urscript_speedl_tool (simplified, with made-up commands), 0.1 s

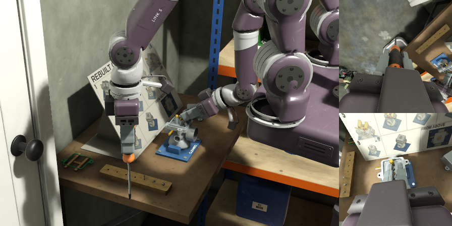R 75 729 1318, -74 59 31, 39 0 92, 12. L -78 572 898, 1 100 0, -8 0 100, 32. Base. Camera 852, 1 48 88, 100 -3 0

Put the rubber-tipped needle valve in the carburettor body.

right: speedl(in_tool([0.000, 0.000, 0.000, 0.00, 0.00, 0.00]), a=5)
right: rq_move(222)
left: speedl(in_tool([0.000, 0.000, 0.000, 0.00, 0.00, 0.00]), a=5)
left: rq_move(192)
set_base([0.000, 0.000, 0.00])
